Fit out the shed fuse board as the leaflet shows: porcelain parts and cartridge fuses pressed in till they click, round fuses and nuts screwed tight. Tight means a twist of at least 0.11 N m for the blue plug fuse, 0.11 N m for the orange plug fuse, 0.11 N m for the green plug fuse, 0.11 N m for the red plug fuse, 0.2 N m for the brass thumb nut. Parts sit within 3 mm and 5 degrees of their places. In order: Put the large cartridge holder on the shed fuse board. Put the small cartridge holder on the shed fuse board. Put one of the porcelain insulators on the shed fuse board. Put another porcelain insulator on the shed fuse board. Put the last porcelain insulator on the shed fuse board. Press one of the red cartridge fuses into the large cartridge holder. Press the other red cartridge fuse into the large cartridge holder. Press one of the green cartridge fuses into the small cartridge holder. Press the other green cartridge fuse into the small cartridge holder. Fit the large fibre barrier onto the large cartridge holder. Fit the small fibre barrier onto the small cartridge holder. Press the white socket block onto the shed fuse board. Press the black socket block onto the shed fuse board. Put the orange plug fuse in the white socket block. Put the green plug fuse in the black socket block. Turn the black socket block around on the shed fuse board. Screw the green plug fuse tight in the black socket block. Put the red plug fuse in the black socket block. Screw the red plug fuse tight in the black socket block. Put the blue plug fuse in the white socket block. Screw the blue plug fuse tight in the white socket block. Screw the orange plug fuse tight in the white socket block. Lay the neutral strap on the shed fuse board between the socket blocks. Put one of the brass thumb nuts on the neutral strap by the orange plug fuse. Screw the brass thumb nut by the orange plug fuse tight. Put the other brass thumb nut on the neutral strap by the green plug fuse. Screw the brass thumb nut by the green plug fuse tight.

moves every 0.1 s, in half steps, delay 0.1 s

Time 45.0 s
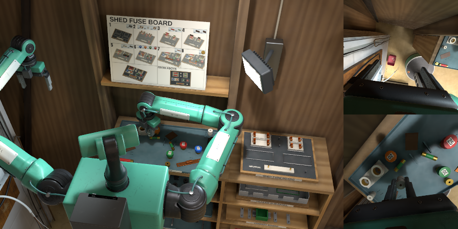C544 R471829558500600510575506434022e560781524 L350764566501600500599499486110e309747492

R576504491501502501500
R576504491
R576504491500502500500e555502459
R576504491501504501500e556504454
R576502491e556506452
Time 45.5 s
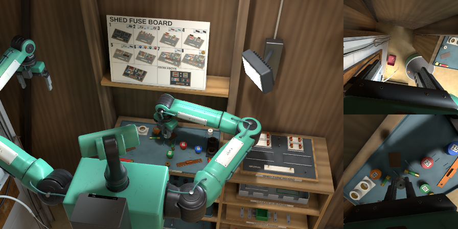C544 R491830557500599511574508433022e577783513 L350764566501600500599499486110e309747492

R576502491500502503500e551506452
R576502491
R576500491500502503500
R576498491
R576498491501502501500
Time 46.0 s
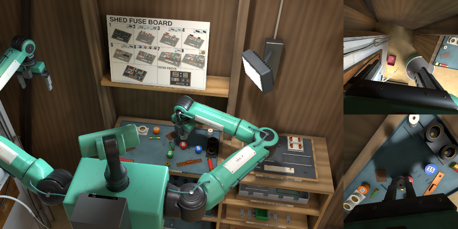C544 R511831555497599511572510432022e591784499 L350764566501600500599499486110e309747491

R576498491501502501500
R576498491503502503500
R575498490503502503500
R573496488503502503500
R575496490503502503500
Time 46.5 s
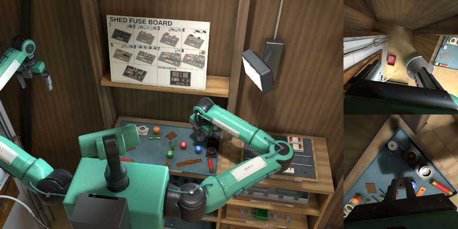C544 R531831553495599513571513431022e602786483 L350764566501600500599499486110e309747492

R575496490503502503500
R573496491501502504500e522500446
R575496490501502504500e519496446
R575494490501500504500
R576494491501500504500
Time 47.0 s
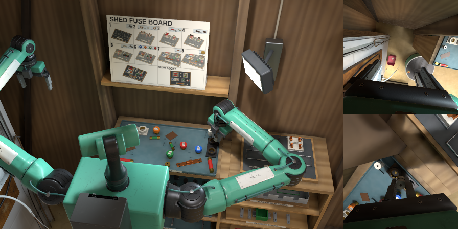C544 R550830551492599515569516430022e609787467 L350764566501600500599499486110e309747492

R578494492501502504500
R575496492
R571494494501502501500
R575494498499502501500
R586494501496502499500
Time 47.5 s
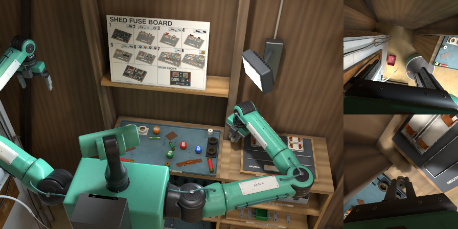C544 R570829549489598516568520429022e612788455 L350764566501600500599499486110e309747492

R603494506491502497500
R616494513489504494500
R625494519487504490500e493492530
R625496522487504487500e490488538
R613494522489504489500
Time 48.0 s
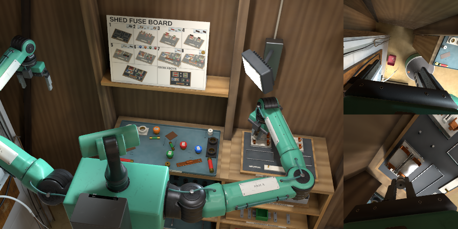C544 R597828552492599509567512427022e612787456 L350764566501600500599499486110e309747492

R599496519490502490500
R585500516493502493500
R571508514497502494500
R542516511499502496500
R520522508499502496500
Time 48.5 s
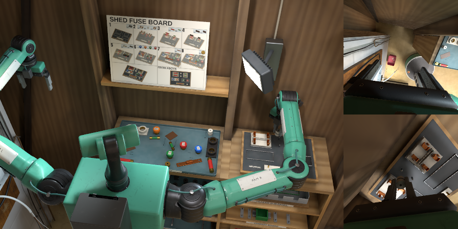C544 R622829558497600501565502424022e610786465 L350764566501600500599500486110e309747492

R504516504
hold
R499498499
hold
hold
hold
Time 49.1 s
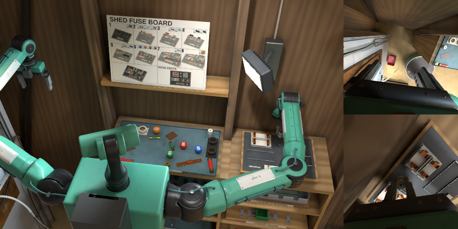C544 R625832559499600500565501424022e609787467 L350764566501600500599499486110e309747491

R497498500
R496498499
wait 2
R499496499
hold
R499500499
R500508497
R499514496501500499500
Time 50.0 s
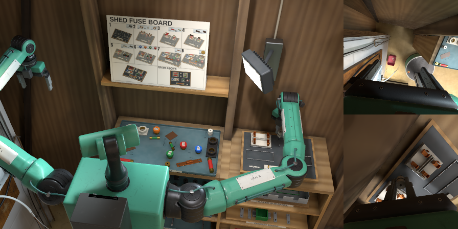C544 R625832559499600500565501424022e609787467 L350764566501600500599499486110e309747492

R499512496
R500512497
R499516499
R499522499
R499522499
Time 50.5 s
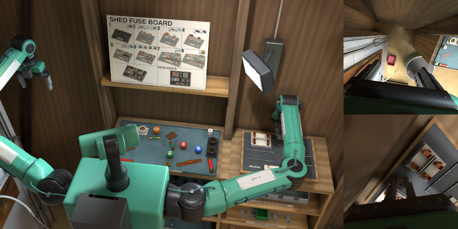C544 R625837559500600501565501424022e610788466 L350764566501600500599499486110e309747491

R499522499
R499526499
R499530499
hold
R499522499
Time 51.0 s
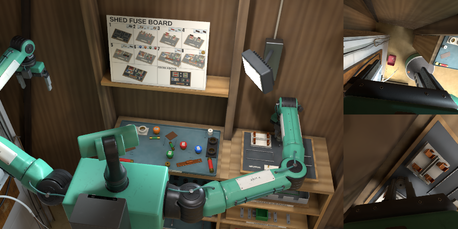C544 R625839559500600502565501424022e609789466 L350764565501600501599499486110e309747492

R500508497
R500502497
R499500499
hold
R499500499
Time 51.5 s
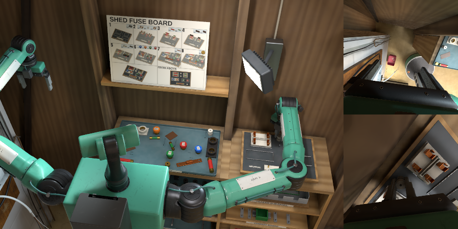C544 R625839559500600501565501424022e610789466 L350764566501600500599500486110e309747492

hold
R499500499500500500511
hold
hold
hold
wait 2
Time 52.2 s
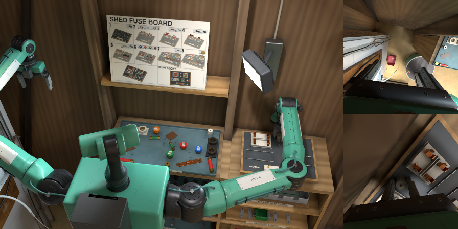C544 R625839559500600501565501424033e609789466 L350764566501600500599499486110e309747492

hold
R500496497
R500484497
R500464497
R483452489501504501503
R452450478504512501500
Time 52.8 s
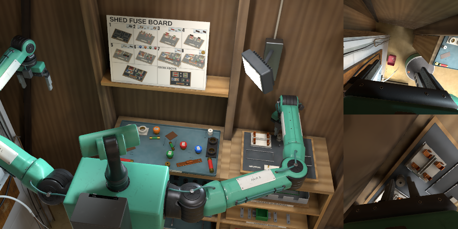C544 R625835559500600501564501423033e610788466 L350764566501600500599500486110e309747491

R416466468506516503500e511490458
R387486464506518503500e511494458
R371504465504518504500
R364514467504518504500
R365516471504518504503
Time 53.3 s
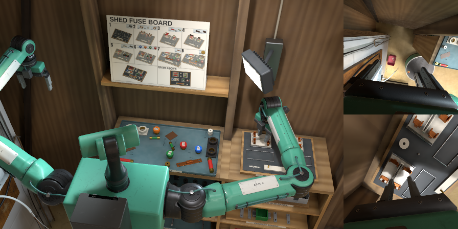C544 R599830551498600506552506415036e612787456 L350764566501600500599499486110e309747491

R373514475503516503500
R385510482503514503500
R402508488500510503500e493498527 Le503498503
R414506493499508501500e490496538
R418504498497508500500e488498547
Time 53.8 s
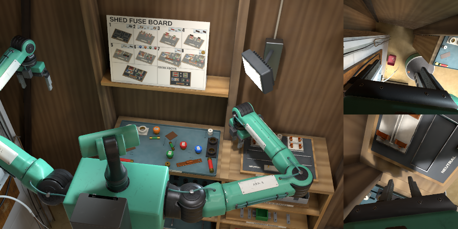C544 R570834546498600508541508409039e612788457 L350764566501600500599500486110e309747492

R417504502497510500500e485498552
R412504503497510500500
R411502505499510499500
R412500506499510499500
R414498508497510500500
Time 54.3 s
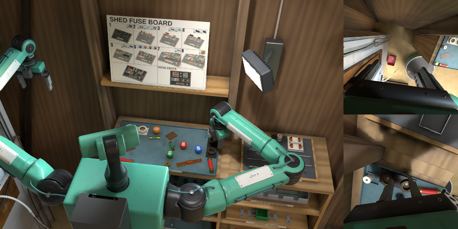C544 R547835547500600506533505406039e608787471 L350764566501600500599499486110e309747492

R417498508497510500500
R415496509499508499500
R417494510500508500500e459494570
R419494510500510500500e458490565 Le501500504
R419494510500510500500e452488565
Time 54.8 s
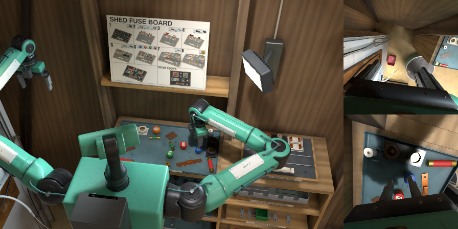C544 R525834550501600504525503403039e599787489 L350764566501600500599499486110e308746491

R419496510500510500500
R421490512501508501500
R421494512501508501500
R421494512501510501500
R421496512501510501500
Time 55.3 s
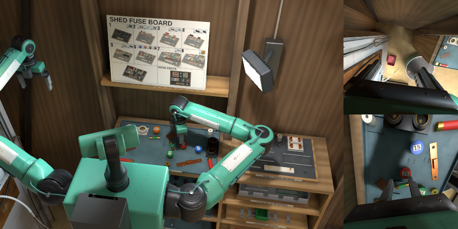C544 R504833553502600504517503401039e586785505 L350764566501600500599499486110e309747492

R419496513501510501500
R419496513501510501500
R419496513501510501500
R422496513501510501500
R421498515503510503500
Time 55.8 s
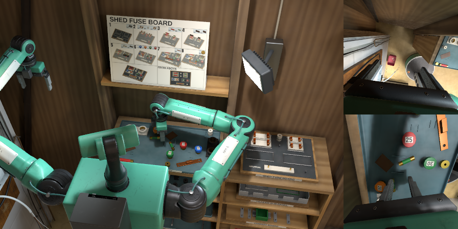C544 R482832557502600504507504400039e569784518 L350764566501600500599499486110e309747492

R421498515503510503500e430494537
R422498513503510500500e427490534
R422496513504510501500
R421496512504510501500
R422494513504510501500
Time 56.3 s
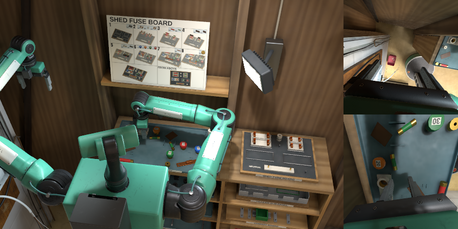C544 R461832561501600506498506400039e551782528 L350764566501600500599499486110e309747492

R419494513504510501500
R422496513506510503500
R422498513504510501500
R434502513501508501500
R446508512501508501500
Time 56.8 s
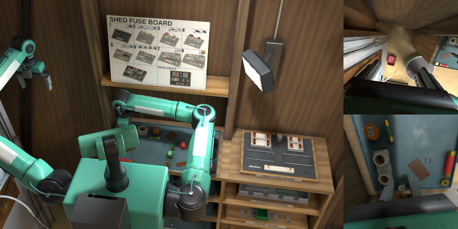C544 R440832565502600508489508401039e531781533 L350764566501600500599499486110e309747492

R468508507
R487504501
R500500497499500501500
hold
hold
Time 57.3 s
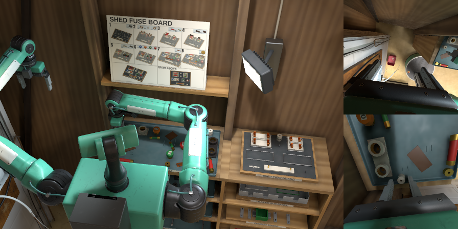C544 R434833566501600508486508401039e523782534 L350764566501600500599499486110e309747492

R493504501500502500500
R486514503497502500500
R487528501492502503500
R494536500486504503500
R500532500
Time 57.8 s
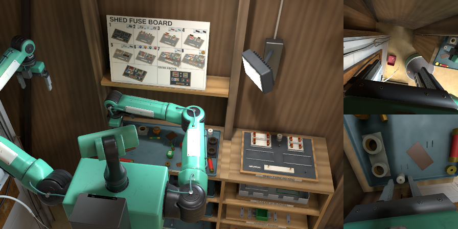C544 R432837567500600503484503401039e520785534 L350764566501600500599499486110e309747492

R501524499
R503512497
hold
hold
R500498497500500500461
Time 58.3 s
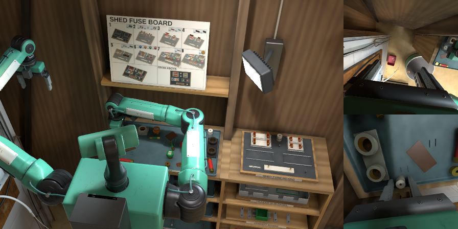C544 R432842567500600500483500401039e520788534 L350764566501600500599499486110e309747492

hold
hold
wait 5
R504498499
hold
hold
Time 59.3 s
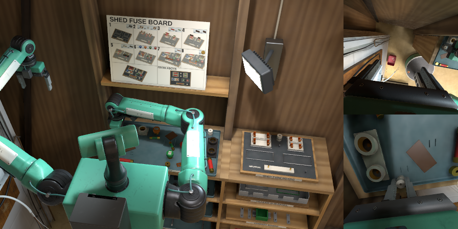C544 R432842567500600500483500401023e519788534 L350764566501600500599499486110e309747492

R503498497
hold
R503494497
R500482497
R501468496
R503456489506500500500
R508448480513500499500
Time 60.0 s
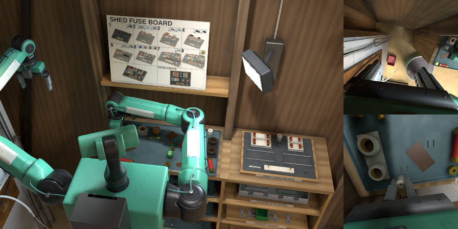C544 R432839567500600500483500401023e520787534 L350764566501600500599499486110e309747492

R525444474513500499500
R547444476508500500500
R565456480
R575468481
R581482481497500500500
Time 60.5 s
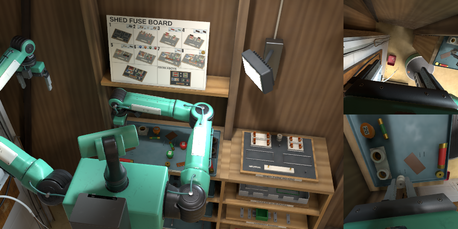C544 R440826562500600509483509402023e530779533 L350764566501600500599499486110e309747492

R582488483
R581492484
R581494484
R581496484
R582496485
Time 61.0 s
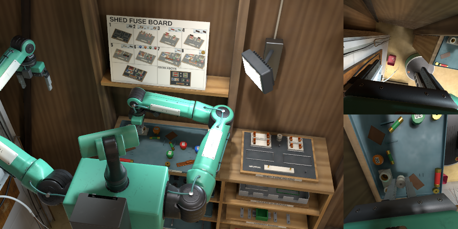C544 R461823558500600508483508402023e550778527 L350764566501600500599499486110e309747492

R582496485
R581496484
R581496484499500501500
R582496485
R582496485
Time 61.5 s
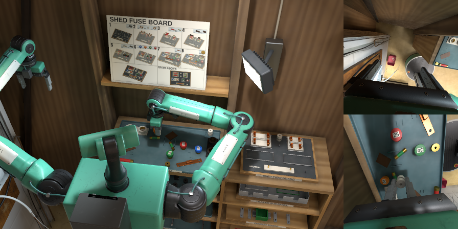C544 R482823555500600508483508402023e569780518 L350764566501600500599499486110e309747492

R582496485
R582496485
R581498487
R582498488499500501500e556502443
R582498488
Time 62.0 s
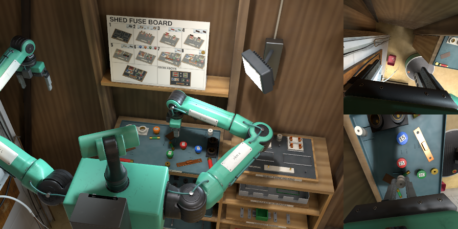C544 R504822551499600507483507402023e586782504 L350764566501600500599499486110e309747492

R583496487
R583500487501500501500
R583498487
R583500487
R583500487
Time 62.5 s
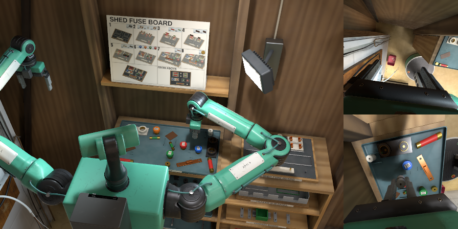C544 R525822549497600508483507402023e599783488 L350764566501600500599499486110e309747492

R582500488501500501500
R582498488
R581498490
R581500490
R582502491e518498448
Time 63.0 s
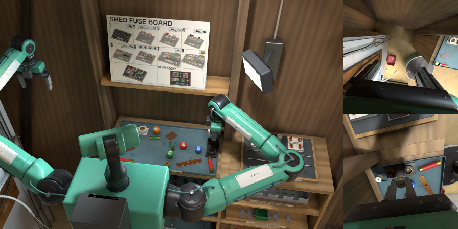C544 R547822546496600508483508402023e608785471 L350764566501600500599499486110e309747492

R583500492497500500500
R585498494
R585500494496500499500
R588502494494500497500
R598500495493500499500
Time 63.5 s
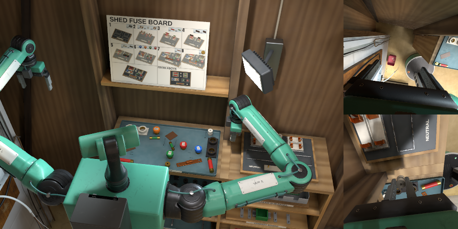C544 R569823545496600506483506402023e611786459 L350764566501600500599499486110e309747492

R610500497494502497500
R616500496494502497500
R619500496e503498486
R624500499497500497500e501496493
R624504502e500498500
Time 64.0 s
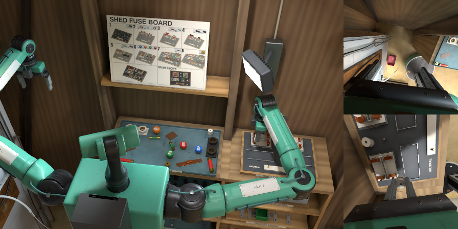C544 R597823544497600501483500401023e613787453 L350764566501600500599499486110e309747492

R609516504499500496500e497498506
R586526507e499506510
R552532507e497508511
R523534508503500497500
R506520506
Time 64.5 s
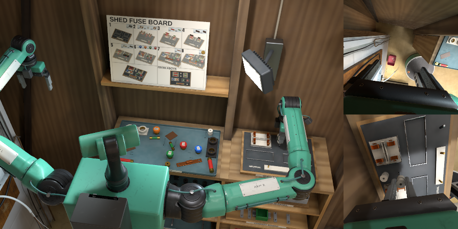C544 R622829546498600500483500401023e613787454 L350764566501600500599500486110e309747492

R499506501
hold
hold
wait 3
R497496500
hold
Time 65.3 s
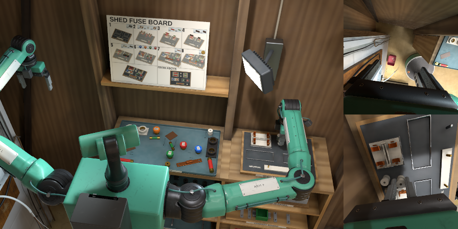C544 R623832547499600501483501402023e613788454 L350764566501600500599499486110e309747492

hold
hold
R497504497
R497512497
R500514497
R500512497
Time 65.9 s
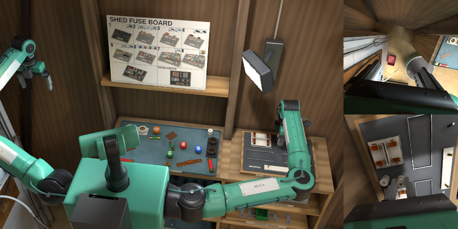C544 R623833547500600501483501401023e613788454 L350764566501600500599500486110e309747492

R499514499
R499518499
R499522499
R499522499
R499522499
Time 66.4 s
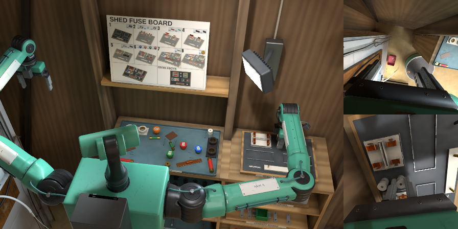C544 R623838547500600501483501402023e613789453 L350764566501600500599499486110e309747492

R497528497
R497530497
R499528496
R499516496
R499504496
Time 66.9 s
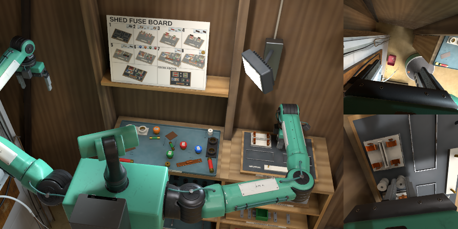C544 R623838547500600502483502402023e613789454 L350764566501600500599499486110e309747492

R497502497
R497502497501500501500
hold
hold
R499498499500500500500
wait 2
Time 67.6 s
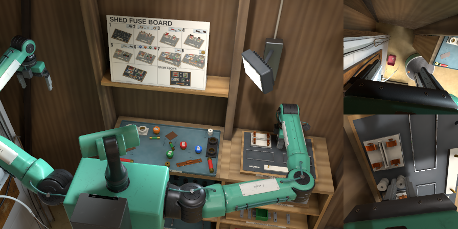C544 R623838547500600502483502401023e613789453 L350764566501600500599500486110e309747492

hold
R499498499500500500510
hold
hold
R500498497
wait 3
R499486499
R497468497
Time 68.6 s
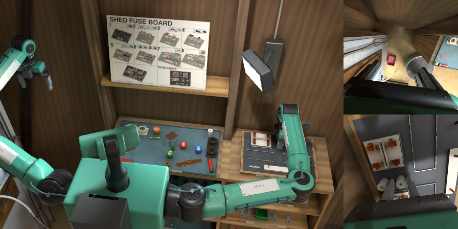C544 R623838547500600502483501401033e613789453 L350764566501600500599500486110e309747492

R479452490501490499500
R455448483503476497505
R422458485504464496500
R395474492506458494500
R380490499507456493500
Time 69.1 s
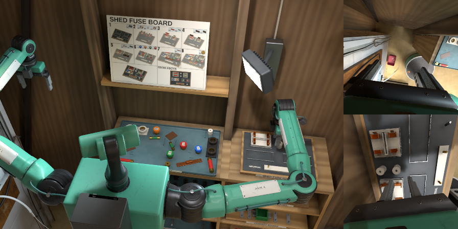C544 R614828545501600504498504400038e613788450 L350764566501600500599500486110e309747492

R377498505508456491500
R377502508510456490500
R378502512510458490500e493498530
R393502515510464490500e492496540
R412500517510470490500e492498540
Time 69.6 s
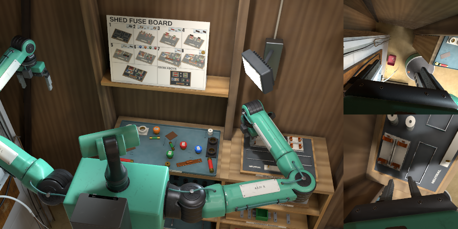C544 R583827546508599513537510408038e613788453 L350764566501600500599500486110e309747492

R425502519508474491500e490500541
R431500522508476491500
R434500527507478490500
R434502530506478489500
R437506536507480487500
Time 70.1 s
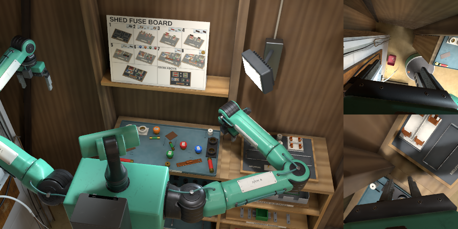C544 R562828552513596523559512420038e610787464 L350764566501600500599499486110e309747492

R438508540508480489500
R444514543507480487500
R449518543507482487500
R461520537504486490500
R473518527500490494500
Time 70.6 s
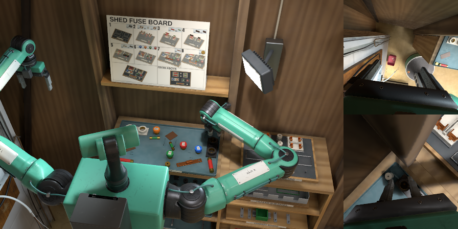C544 R547831563519593531573508432038e603789481 L350764566501600500599499486110e309747492

R486512514500494497500
hold
hold
hold
R501498499
